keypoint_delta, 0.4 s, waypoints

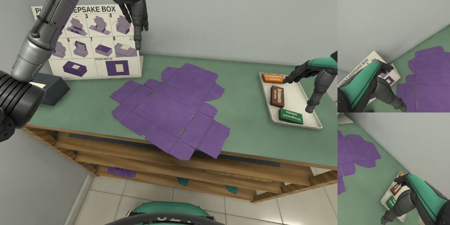R 370 298 299, -1 100 -2, 2 2 100, 96, tips 15 -12 123, 21 106 124, 4 106 125, -13 107 122, -28 104 102. L -82 201 442, 0 100 0, -5 0 -100, 96, tips 15 12 123, 21 -106 124, 4 -106 125, -13 -107 122, -28 -104 102. Base. Head 3 47. Camera 470, 0 79 61, 100 0 0

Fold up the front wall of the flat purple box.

R382570541513495490484505488 L500500500 E501500
